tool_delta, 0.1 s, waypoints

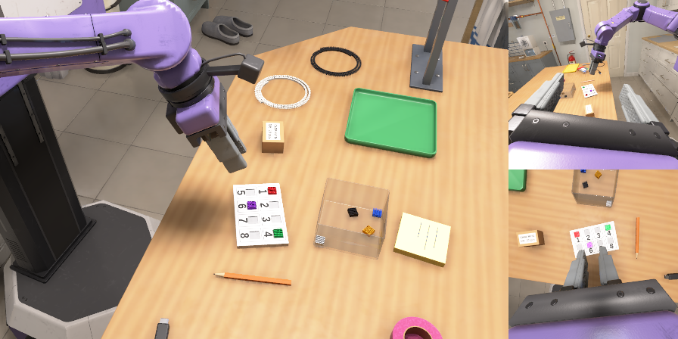R -19 487 511, 43 90 -1, 4 -3 -100, 22. L 28 336 896, -19 7 -98, -93 32 20, 94. Camera 1482, 1 71 70, 100 -2 0

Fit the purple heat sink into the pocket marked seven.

R501478576504481498500 L500500500
